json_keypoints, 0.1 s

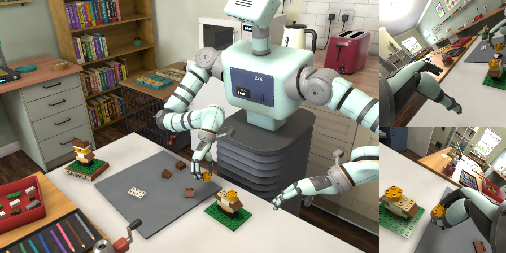R 434 41 111, 4 29 -96, 99 -13 0, 26, tips 13 18 105, 18 57 106, 3 56 106. L 465 357 200, 10 -39 -91, -82 48 -30, 81, tips 13 10 103, 18 -89 104, 3 -90 105. Base. Camera 1036 581 739, -62 -62 -48, -69 72 -5
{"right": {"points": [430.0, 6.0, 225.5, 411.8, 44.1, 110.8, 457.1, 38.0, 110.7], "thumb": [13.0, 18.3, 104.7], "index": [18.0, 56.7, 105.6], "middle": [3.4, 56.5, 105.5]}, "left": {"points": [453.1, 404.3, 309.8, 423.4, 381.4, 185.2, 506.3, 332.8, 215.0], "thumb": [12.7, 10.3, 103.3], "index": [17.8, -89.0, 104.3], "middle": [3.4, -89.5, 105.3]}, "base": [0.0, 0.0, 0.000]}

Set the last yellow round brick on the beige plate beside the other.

{"right": {"points": [431.8, 43.8, 231.2, 419.2, 81.2, 116.8, 449.8, 78.7, 116.7], "thumb": [14.0, 29.8, 102.4], "index": [16.9, 49.0, 103.6], "middle": [3.6, 52.2, 104.3]}, "left": {"points": [453.2, 404.4, 309.7, 423.5, 381.4, 185.2, 506.4, 332.8, 215.0], "thumb": [12.7, 10.2, 103.3], "middle": [3.4, -89.4, 105.3]}, "base": [0.1, 0.2, 0.000]}
